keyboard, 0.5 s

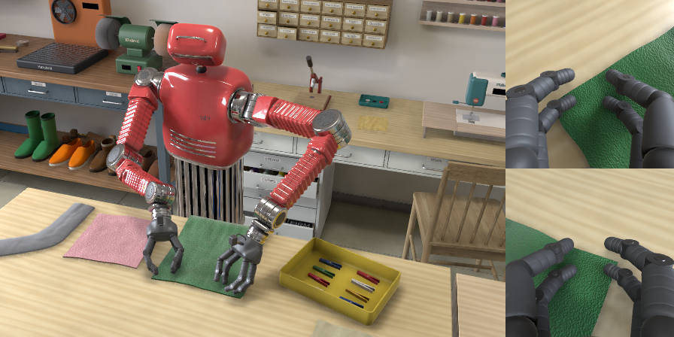R -238 1044 1260, 13 57 -81, -99 0 -16, 34, tips 18 -25 146, 18 25 146, -18 25 147, -18 -25 147. L -52 1045 1199, -51 76 -40, -62 0 79, 34, tips 18 25 147, 18 -25 147, -18 -25 146, -18 25 146. Camera 1074, 1 49 87, 100 -2 0

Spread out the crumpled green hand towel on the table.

R> a8 s11 k1 L> a5 s12 x1 middle 0 -1 0 ring 0 1 1
